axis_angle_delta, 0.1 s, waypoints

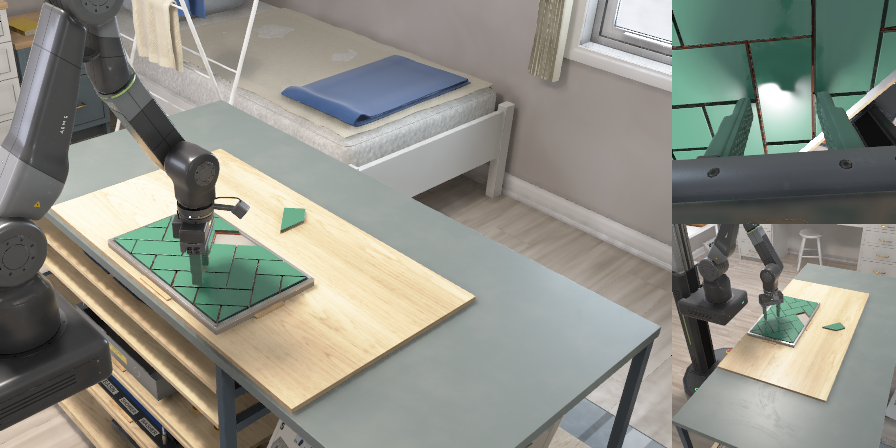R 407 -54 58, 0 0 -100, -70 -71 0, 56. Base. Camera -312 -1179 970, 59 62 -52, 73 -68 3

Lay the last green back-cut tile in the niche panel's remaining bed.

position: 5.7 1.5 1.6; rotation: 0.00 0.00 1.00 16.5; gripper: 6.1
base: -0.1 0.0 0.0
